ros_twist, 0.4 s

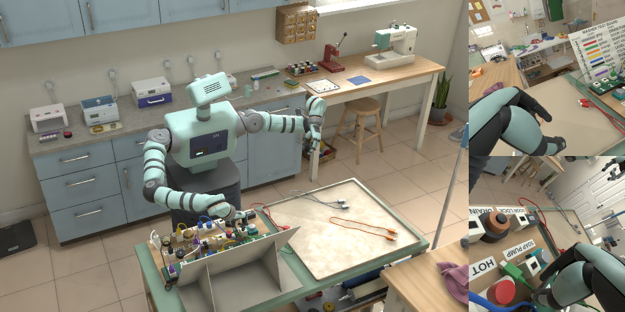R 591 -58 66, 13 4 -99, -24 97 1, 7, tips 13 25 105, 13 53 105, 5 36 62. L 430 333 243, 0 -51 -86, -100 0 0, 16, tips 13 -19 105, 12 -59 105, 5 -36 62. Base. Camera 1845 -609 1320, -77 33 -55, 41 91 -2

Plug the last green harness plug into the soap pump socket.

right_twist: {linear: {x: 0.007, y: 0.000, z: -0.046}, angular: {x: 0.00, y: 0.00, z: 0.00}}
right_gripper: {position: 0.005}
right_thumb: {thumb_x: 0.000, thumb_y: 0.003, thumb_z: 0.000}
right_index: {index_x: 0.000, index_y: 0.000, index_z: 0.000}
right_middle: {middle_x: 0.000, middle_y: 0.000, middle_z: 0.000}
left_twist: {linear: {x: 0.000, y: 0.000, z: 0.000}, angular: {x: 0.00, y: 0.00, z: 0.00}}
left_gripper: {position: 0.016}
left_thumb: {thumb_x: 0.000, thumb_y: 0.000, thumb_z: 0.000}
left_index: {index_x: 0.000, index_y: 0.000, index_z: 0.000}
left_middle: {middle_x: 0.000, middle_y: 0.000, middle_z: 0.000}
cmd_vel: {linear: {x: 0.000, y: 0.000}, angular: {z: 0.000}}
